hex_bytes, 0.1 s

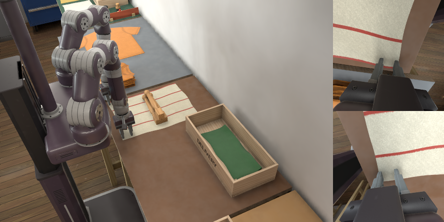R -268 1109 1094, 0 100 0, 92 0 38, 33. L -374 1109 1356, 0 100 0, -93 0 -38, 30. Base. Camera 1923, -4 66 75, 100 6 0

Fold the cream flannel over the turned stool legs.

80380C8007FD7EA7FFC067F57F47FE800800800BC5800800800
